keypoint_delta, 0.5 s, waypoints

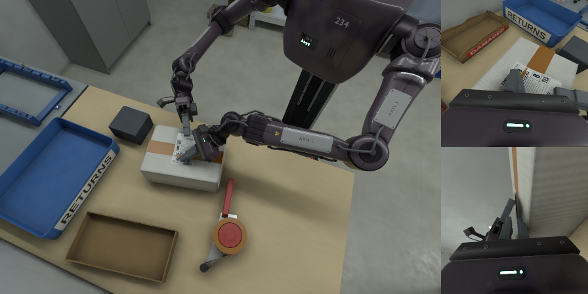R -111 712 439, 15 13 -98, 2 99 13, 11. L -116 714 346, -78 56 -27, -34 -1 94, 0. Base. Camera 834, 1 88 48, 100 -1 0

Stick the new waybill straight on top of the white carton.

R495495534500497500501506501 L499502500501501504504501496 B500500500
